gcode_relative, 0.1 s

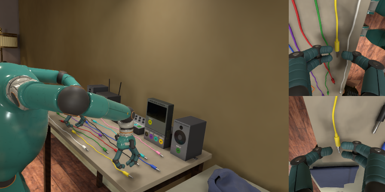R 332 -503 40, 0 -13 -99, 100 3 -1, 18, tips 0 -18 130, 12 17 130, -12 17 130. L 323 33 42, -1 13 -99, -100 -1 1, 18, tips 0 18 129, 12 -16 130, -12 -17 131. Base. Camera -195 -1177 554, 65 73 -22, 76 -64 9

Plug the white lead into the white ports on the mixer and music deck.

T1 G91 G1 X-0.9 Y-0.6 Z2.6 A0.0 B0.0 C0.0 S17.6
T2 G91 G1 X0.1 Y0.3 Z2.4 A0.0 B0.0 C0.0 S18.0
